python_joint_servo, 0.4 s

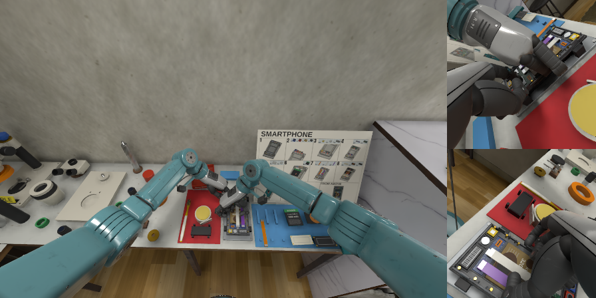R joints 50 12 -66 63 75 -72 -48, 410 -28 19, -23 -19 -95, -5 98 -18, 30, tips 15 16 107, 16 78 108, 7 43 74. L joints 43 4 -33 54 60 -75 -75, 491 35 30, 0 -3 -100, 5 100 -3, 0, tips 33 -78 95, 29 -110 122, 5 -40 64. Torso joints 370. Base. Camera 129 3 647, 72 2 -70, 3 -100 0
right.servo_j([0.881, 0.201, -1.153, 1.102, 1.318, -1.261, -0.844])
right.gripper.move(0.030)
right.move_thumb(0.015, 0.016, 0.107)
right.move_index(0.016, 0.078, 0.108)
right.move_middle(0.007, 0.043, 0.074)
left.servo_j([0.749, 0.068, -0.574, 0.950, 1.045, -1.303, -1.316])
left.gripper.move(0.000)
left.move_thumb(0.033, -0.078, 0.095)
left.move_index(0.029, -0.110, 0.122)
left.move_middle(0.005, -0.040, 0.064)
torso.move(0.370)
base.move(0.000, 0.000, 0.000)

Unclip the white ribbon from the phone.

right.servo_j([0.878, 0.189, -1.153, 1.071, 1.319, -1.252, -0.865])
right.gripper.move(0.024)
right.move_thumb(0.016, 0.021, 0.106)
right.move_index(0.017, 0.073, 0.107)
right.move_middle(0.007, 0.043, 0.073)
left.servo_j([0.751, 0.060, -0.592, 0.936, 1.017, -1.291, -1.304])
left.move_thumb(0.033, -0.079, 0.094)
left.move_index(0.027, -0.107, 0.123)
